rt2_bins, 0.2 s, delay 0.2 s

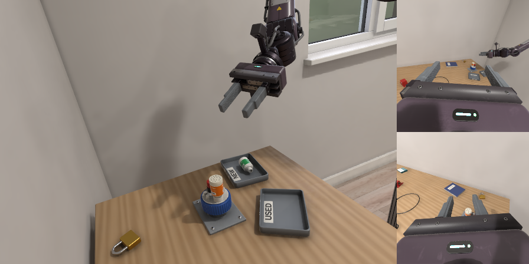R 395 -516 256, 88 -29 -37, -28 -96 8, 46. L 482 59 392, 22 -97 -7, -97 -23 8, 110. Camera 859 -360 437, -80 -43 -42, -41 90 -15

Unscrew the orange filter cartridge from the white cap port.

0 132 128 107 137 133 92 149 128 128 128 128 128 128 0
